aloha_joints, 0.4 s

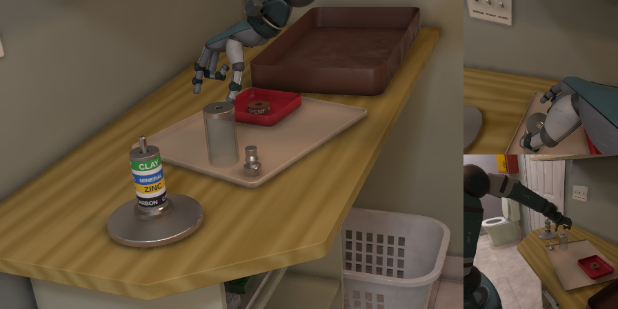R joints 2 13 110 11 42, 650 14 148, 27 40 -88, 83 -56 0, 48, tips 15 4 124, 15 90 126, 6 43 74. Torso joints 530. Base. Camera 374 1159 565, 20 -89 -42, -98 -17 -10
[0.033, 0.233, 1.914, 0.195, 0.737, 0.50, 0.015, 0.004, 0.124, 0.015, 0.090, 0.126, 0.006, 0.043, 0.074, 0.530, 0.000, 0.000, 0.000]

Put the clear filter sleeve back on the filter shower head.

[0.057, 0.240, 1.937, 0.173, 0.733, 0.50, 0.014, 0.003, 0.124, 0.015, 0.090, 0.126, 0.006, 0.043, 0.074, 0.530, 0.000, 0.000, 0.000]
